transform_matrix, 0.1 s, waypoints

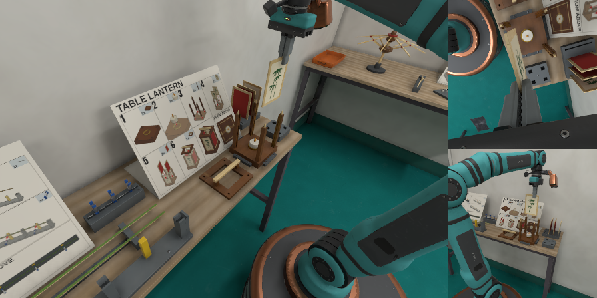R 463 -59 1138, 0 0 -100, 100 8 0, 2. Base. Camera 82 524 1372, 54 -53 -66, -66 -75 6
matrix: -0.078 0.997 0.000 0.463 0.997 0.078 -0.002 -0.059 -0.002 0.000 -1.000 1.138; gripper: 0.002
base: 0.000 0.000 0.000

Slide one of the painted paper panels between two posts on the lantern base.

matrix: -0.139 0.990 0.000 0.436 0.990 0.139 -0.002 -0.054 -0.002 0.000 -1.000 1.109; gripper: 0.000
